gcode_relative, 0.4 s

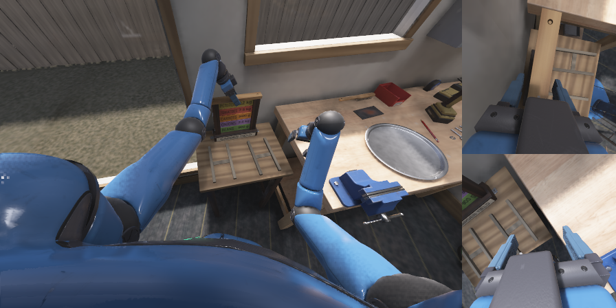R 600 -192 225, 43 2 -90, 1 -100 -2, 94. L 767 148 270, 20 -43 -88, -91 -42 0, 60. Camera 101 17 763, 55 13 -83, 23 -97 0

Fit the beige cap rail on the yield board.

T1 G91 G1 X-0.1 Y0.0 Z0.0
T2 G91 G1 X-7.4 Y-4.2 Z39.3 A2.9 B-5.8 C-0.1 S59.9
